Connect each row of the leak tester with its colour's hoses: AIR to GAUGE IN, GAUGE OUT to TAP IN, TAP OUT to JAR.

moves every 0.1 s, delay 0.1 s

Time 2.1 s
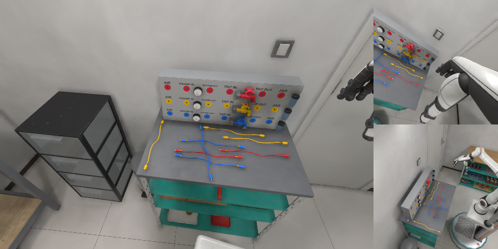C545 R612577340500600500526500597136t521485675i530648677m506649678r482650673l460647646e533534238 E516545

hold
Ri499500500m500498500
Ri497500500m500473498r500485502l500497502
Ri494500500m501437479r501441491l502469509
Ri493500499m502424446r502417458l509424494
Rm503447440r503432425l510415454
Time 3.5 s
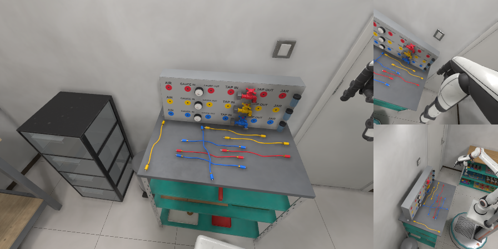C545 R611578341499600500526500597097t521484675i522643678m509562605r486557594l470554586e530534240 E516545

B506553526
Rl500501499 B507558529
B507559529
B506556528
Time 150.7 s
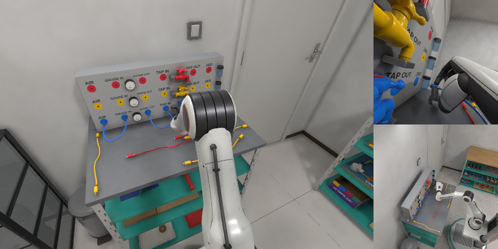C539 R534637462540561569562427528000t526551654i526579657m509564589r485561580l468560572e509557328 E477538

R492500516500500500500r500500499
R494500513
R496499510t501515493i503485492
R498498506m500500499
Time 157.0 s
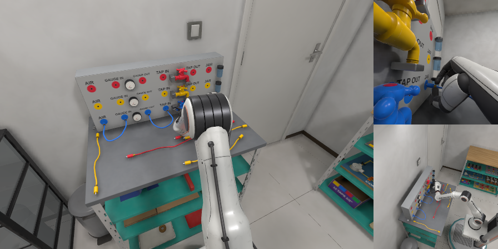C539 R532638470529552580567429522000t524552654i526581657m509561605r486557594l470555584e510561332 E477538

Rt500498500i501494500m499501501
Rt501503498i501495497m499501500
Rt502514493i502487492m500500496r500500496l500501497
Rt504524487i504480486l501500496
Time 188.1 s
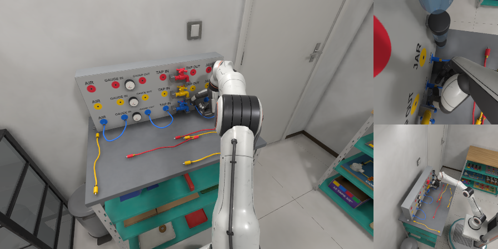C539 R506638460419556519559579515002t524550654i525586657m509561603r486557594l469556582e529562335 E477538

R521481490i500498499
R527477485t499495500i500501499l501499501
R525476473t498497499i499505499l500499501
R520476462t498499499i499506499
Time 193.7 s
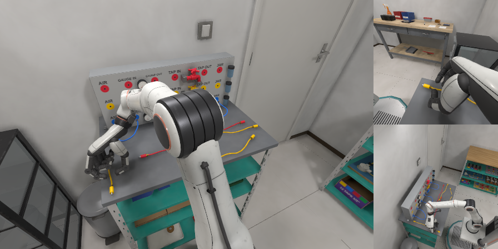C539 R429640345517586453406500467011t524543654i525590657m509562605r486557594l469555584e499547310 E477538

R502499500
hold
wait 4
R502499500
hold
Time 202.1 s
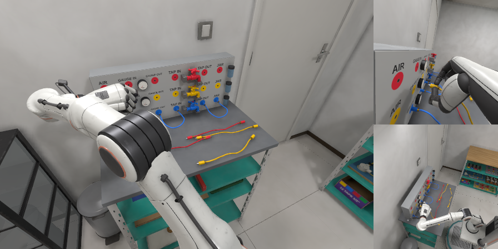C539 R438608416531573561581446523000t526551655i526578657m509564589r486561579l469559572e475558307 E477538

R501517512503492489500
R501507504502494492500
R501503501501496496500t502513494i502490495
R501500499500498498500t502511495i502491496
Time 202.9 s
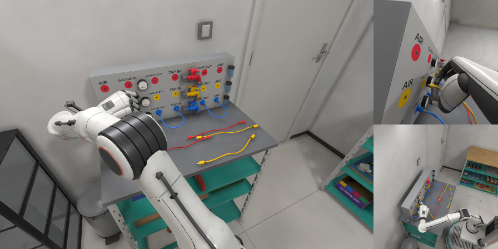C539 R438614421535565567568433529000t527550655i526578658m509564589r486561579l468559571e474559308 E477538

hold
hold
hold
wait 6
R499498504499500499500t501510496i502491495m500500501r500500501l501500501
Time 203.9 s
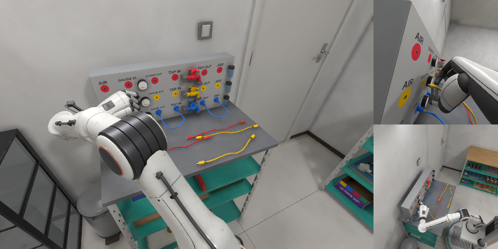C539 R438614422535565567568433529000t527550655i526578658m509564589r486561579l469560571e474559308 E477538

R498498508498500499500t501513494i502488493
R498499509498500499500
R499498506t501515493i503486492r499500499
R499498504t501514494i503487493
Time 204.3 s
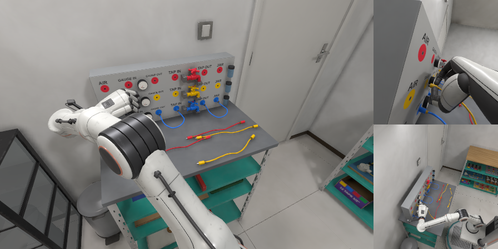C539 R437614425536566565567433531000t526551655i526578657m509564589r486561580l469560572e473561310 E477538

R500499503
R500499502501501501500m500500499
R500499502t502516493i502484491
R499500502502502501500t503519491i502482489
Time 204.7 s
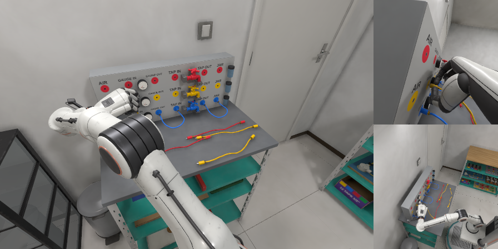C539 R436614426536566565568433530000t526551655i528578657m509564589r485561580l469559572e472562311 E477538

R498501502502502501500t504521489i500478486
R498501501502502500500t506524487i498477484
Rt506526485i503474481
R501498500501501501500t505523487i505478485r500501499l500500499
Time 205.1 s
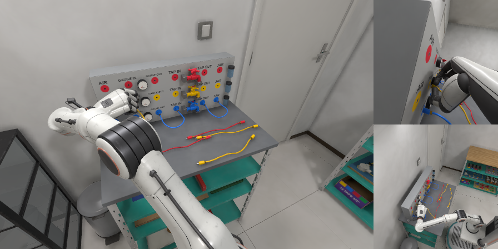C539 R436614426538565566569433526000t526551656i526579658m509564589r485561580l469559572e470565312 E477538

Rt503520489i504482489m500501498r500502497l499501498
R501499500500500500500t502516491i503486491
Rt502519490i503483490m500500499r500500499l501500500
Rt503523487i505480487m500500501r500499501
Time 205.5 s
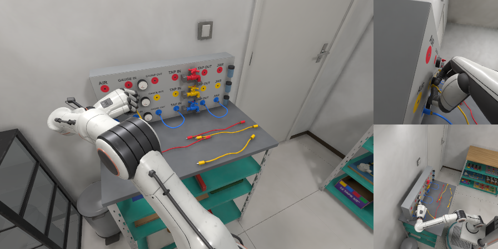C539 R435614427538565566570433525000t526550656i527579658m509565587r486562577l468560570e470565312 E477538

R500499501t504524486i501476483l501499501
R500501502t502521488i499481487
R500500503501501501500t504521488i504479486m500499501l501500501
R499499504502502501500
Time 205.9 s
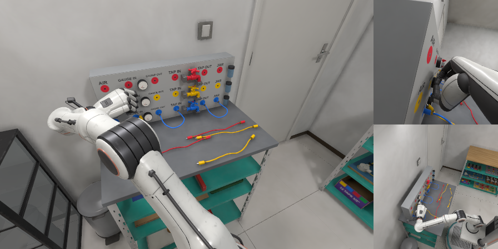C539 R435615427538565566570433525000t524559652i527572654m509565588r486561579l468559571e469566313 E477538

Rt505521488
Ri505478486
hold
R502499499499499500500i505479486
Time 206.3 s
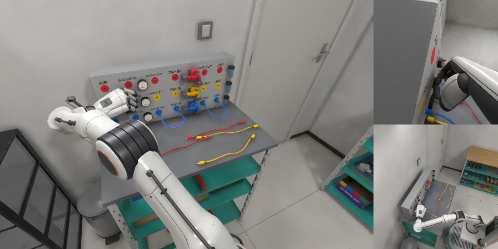C539 R435614428539564567571433523000t523558652i527572655m509564589r486561579l469560572e469567314 E477538

R503498499496496498500t504517490i504483488m500501497r500501497l500501498
R504497499495494498500t504514491i504486490r500501498
R504497499497496499500t503506495i502495494m500500503r500499502l500499502
Rt501495500i500508500m500497511r500496509l501498506
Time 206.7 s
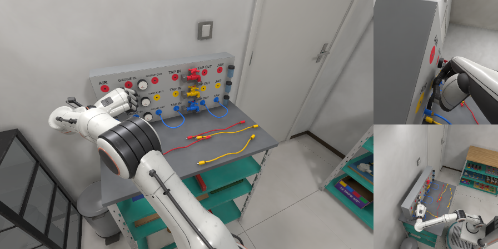C539 R435614428536566565568433530000t523558652i527572654m509565586r486562577l468561570e471564312 E477538

Rt501488503i499516503m500498517r500496515l502494510
Rl501497510
R501499499i499507502m499500508r500499506
R501499498t500498500r500500503l501501504
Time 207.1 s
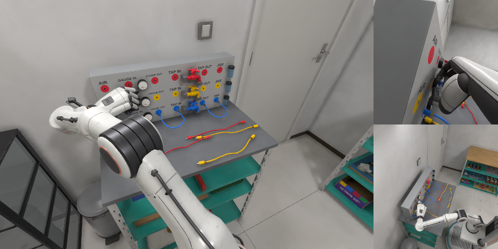C539 R435614428536566565567433531006t524547654i526587657m509562603r486558592l469555582e471563312 E477538

R503500494501502501500t500501500i499499500l501500502
R505501491502504501500
R505501490503504501500
R505501491503503501500t500501500
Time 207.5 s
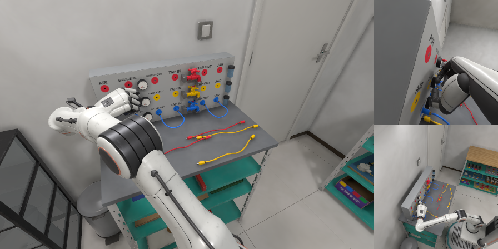C539 R436615425538565565569433527005t524547654i525587657m508561605r486557594l470556584e471564311 E477538

R504500494502502501500
Rt500501500
hold
hold
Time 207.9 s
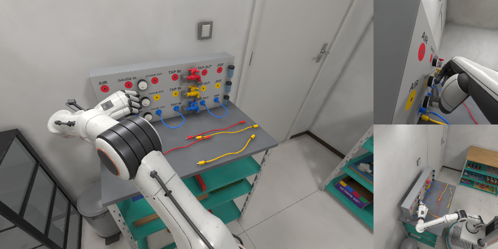C539 R437615424539564566570433524005t524548654i525587657m508561605r486557594l470556584e471563311 E477538

hold
Rt500501500
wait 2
Ri500500499
Rt500499500i500501500
R501498495t500501499i500499499m500500499r500500499
R502493484t501506497i501494497m500500496r500500496l501500497
R504489473498499500500t501507497i501493496r500500497
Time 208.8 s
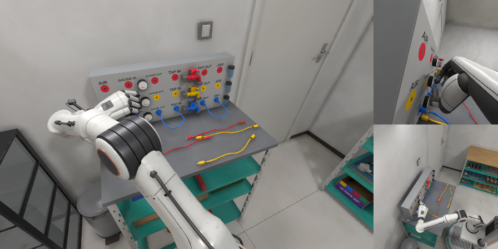C539 R437615422539564566570433524003t524549654i526587656m508561605r486557594l470556584e472562309 E477538

R509488467492496500500t500502499i500498499m500500499l500500498
R514492468485492499500t500493502i499506502m500500503r500500502l500500502
R519501474478488498500t499489503i498510503r500500503
R520511480473485498500m500501503l500500502
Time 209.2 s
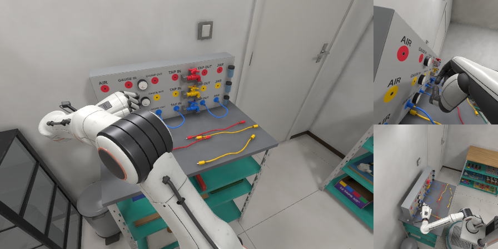C539 R441612409534573559566437540002t525550653i526586655m509561604r486557592l470556583e484549298 E477538

R518519484472484499500
R514522487472484499500
R511522490471484498500
R510521494471484497500
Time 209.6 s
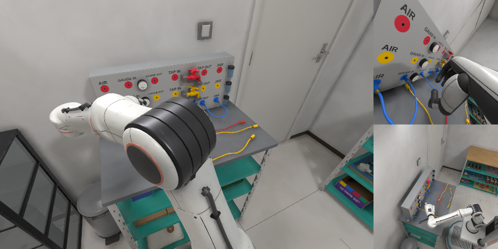C539 R447622401526591531550460576012t524543655i525592657m509562606r486557594l470556584e497541292 E477538

R510520497473484497500
R510518497473483497500
R512515496474481498500
R514513494475480499500
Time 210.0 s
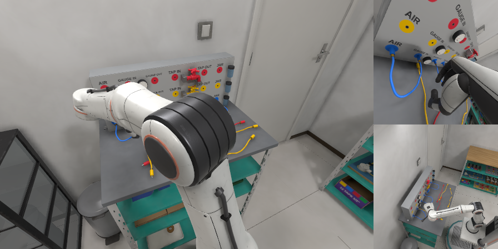C539 R451631397528596498527494596012t524543655i525592657m509562606r486557594l470556584e501541295 E477538

R516510490476479501500
R516506487477478504500
R517500486479476506500
R517497486480475507500
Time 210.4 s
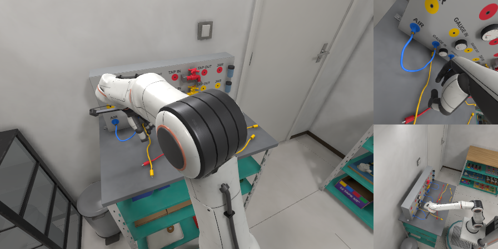C539 R457635391531592474494529596012t524543655i525592657m509562606r486557594l470556584e506540296 E477538

R515494485482475508500
R513493484483475510500
R511492483484475511500
R509495483486475513500
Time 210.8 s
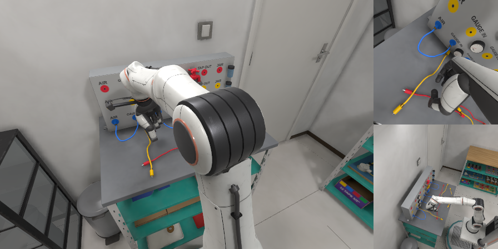C539 R463632385532587463455548575012t524543655i525592657m509562606r486557594l470556584e510539296 E477538

R505498482487474515500
R503501481488475516500
R502504481488475517500
R501506480489475518500
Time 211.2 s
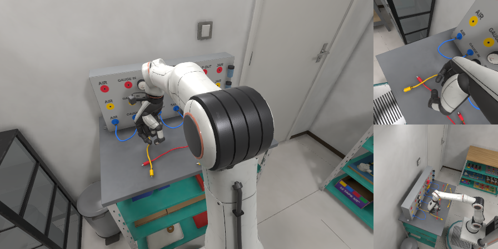C539 R464632377528587460421545543012t524543655i525592657m509562606r486557594l470556584e513540299 E477538

R501508481489475518500
R501508481489476518500
R502507483490478517500
R502506484491481516500
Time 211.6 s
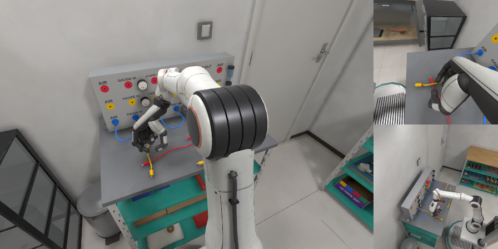C539 R464635369520588458403524504012t524543655i525592657m509562606r486557594l470556584e513542306 E477538

R501507487492484514500
R501508490493488511500
R501509493495492507500
R501508495496496504500
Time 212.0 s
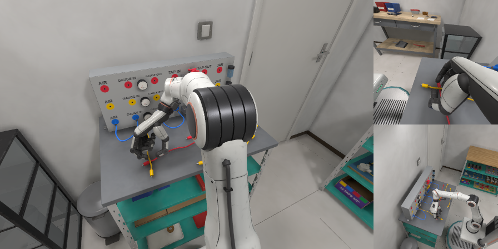C539 R464638364512588454402503481012t524543655i525592657m509562606r486557594l470556584e512546312 E477538

R500504497498498502500
hold
hold
R501500499
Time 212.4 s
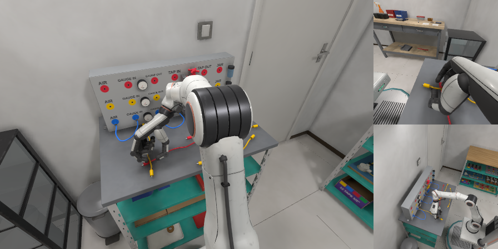C539 R464640364511587452402500478012t524543655i525592657m509562606r486557594l470556584e512546314 E477538

hold
hold
hold
R500502491502500501500
R499506483505499501500
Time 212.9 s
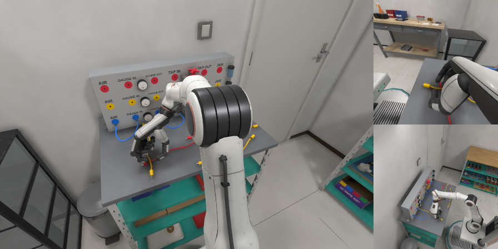C539 R464640363511587452402500478012t524543655i525592657m509562606r486557594l470556584e512546312 E477538

R499507479507499502500
R498507481506499502500
R499509487504500501500
R500511494
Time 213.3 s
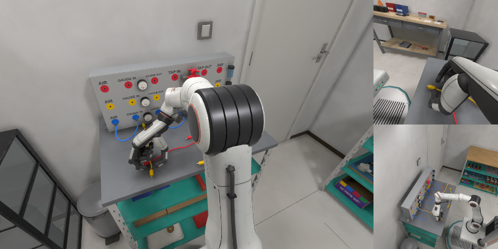C539 R463644356510591460403500477012t524543655i525592657m509562606r486557594l470556584e513542304 E477538

R501510498
R501507500
R500504500
hold
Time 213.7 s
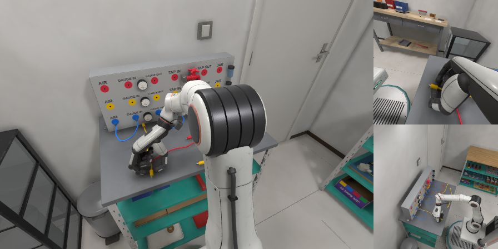C539 R463648355510591460403500477012t524543655i525592657m509562606r486557594l470556584e513542305 E477538

hold
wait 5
R500500499
R500501499
R500503499
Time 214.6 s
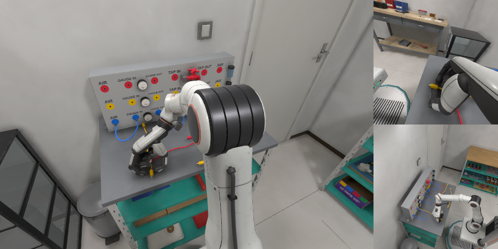C539 R462649355510591460403500477012t524543655i525592657m509562606r486557594l470556584e513542305 E477538

R501504500
Rt500507500i500497500
Ri500497501
Rt499505501
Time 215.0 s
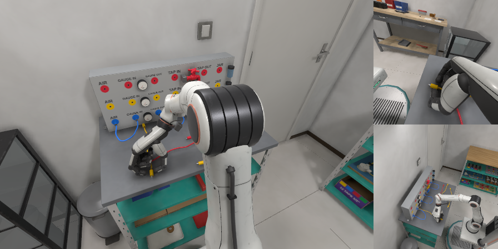C539 R462649356509591460403500477008t525547654i525590656m509562606r486557594l470556584e513542306 E477538

Ri500497501
Ri500497501
Rt499501500i500496500
Rt499502500i500496500
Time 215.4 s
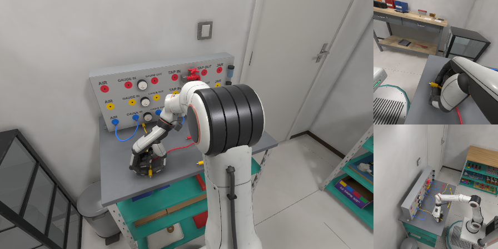C539 R462649356509591460403500477003t525550654i525587656m509562606r486557594l470556584e513542306 E477538

Ri500496500
Rt499502501i500496501
Rt499500500i500499500
Rt500505497i501495497m500500496r500500497l501500498
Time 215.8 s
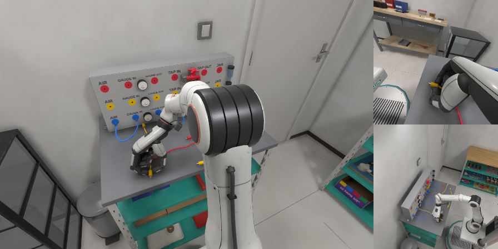C539 R462649356509591460403500478000t525551654i525583656m509562606r486557594l470556584e513542306 E477538

Rt501510495i502491495r500500496l501501496
Rt501511495i502490495m500500495r500500496
Ri502490496m500500495r500500496l501501496
Rt500511496r500500496l501501497
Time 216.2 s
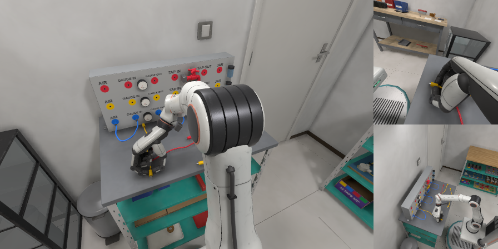C539 R462649356509591460403500477000t526553653i526582655m509562600r486557590l470557580e513542306 E477538

Rm500500496r500500496l500501497
Ri501490496m500500496r499501496l500501497
hold
Rm500500496r500501496l500501497
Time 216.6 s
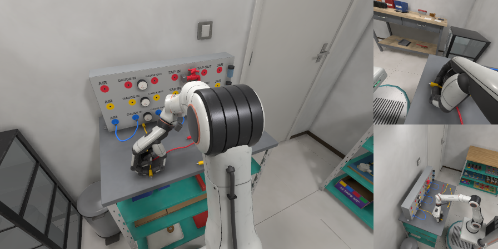C539 R462649355509591460403500478000t525553653i526582655m509562595r486558585l470558576e513542306 E477538

Rm500500496r500501496l500501497
R500494499500502500500
R500480500499506500500m500501497r499502498l500501498
R500463501499512499500t502509496i502491495m500502498
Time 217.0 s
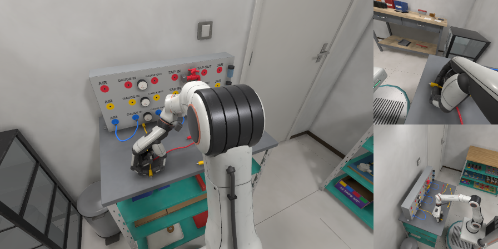C539 R462647355509591460402500480000t525553653i526582656m509562590r486559581l469559573e514541303 E477538

R500452502499519498500t501505498i501495497r500502499
R499448500499523497500t501504499i501495498r500502499
R499449499498525497500t501505498i501494497
R499449498498526497500t501507497i501492496
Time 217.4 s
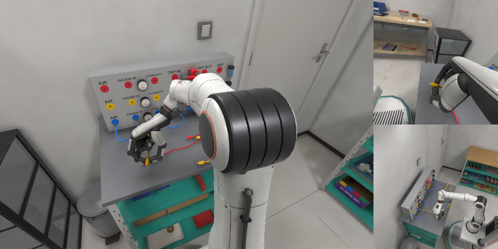C539 R461627356499590457400504509000t525552654i526582656m509564589r486561579l469560572e519536288 E477538

R499451498497526497500t501509496i501491496
R498453497497526496500t502510495i502490495
R498456497497525495500t502511495i502489494
R497458497498525494500
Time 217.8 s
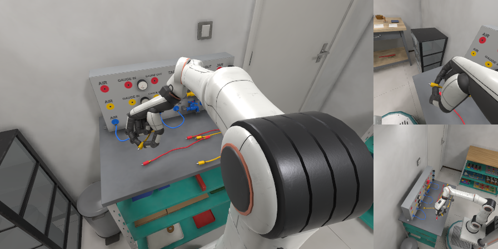C539 R460606356487589456412510546000t525553653i526582656m509564589r486561579l469560572e523535270 E477538

R496460497498525493500t502512495i502488494
R496463498499525492500
R496465500500525492500
R495468500500525492500
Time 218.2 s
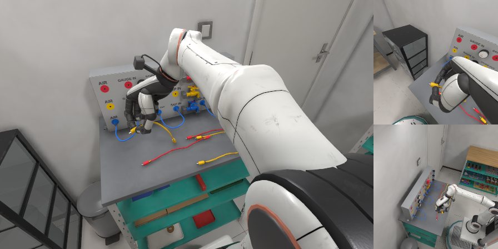C539 R458590355481589460437520575000t525553653i526582656m509564589r486561579l469560572e527536259 E477538

R494473500500524492500
R492477500501525493500
R492480499502526495500
R492485499502526496500
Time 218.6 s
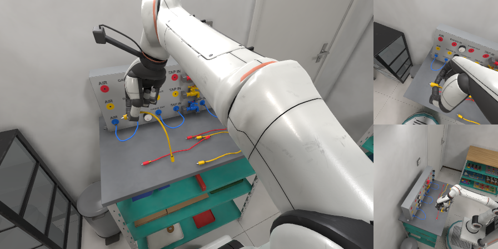C539 R454578356477592468471525593000t525553653i526582656m509564589r486561579l469560572e531537256 E477538

R492490498501526496500
R491494498501526497500
R491497499502525497500
R490499501503525497500
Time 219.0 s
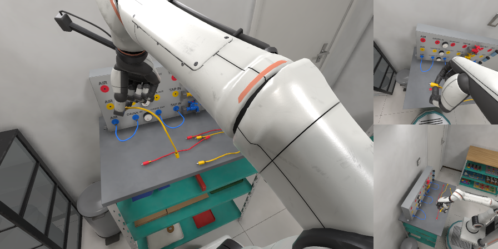C539 R450575355471594481511523597000t525553653i526582656m509564589r486561579l469560572e534537258 E477538

R489501502505526498500
R488502502506526498500
R486503503506524498500
R484503505507524498500
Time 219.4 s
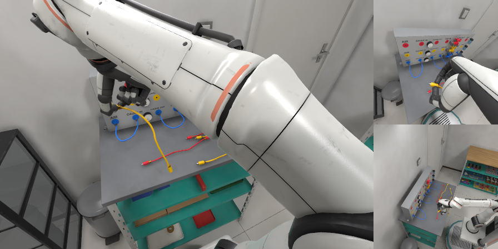C539 R445574357470595501547514587000t525553653i526582656m509564589r486561579l469560572e532536265 E477538

R482502506509524498500
R480502506510523498500
R478503507511523498500
R476505511512523498500
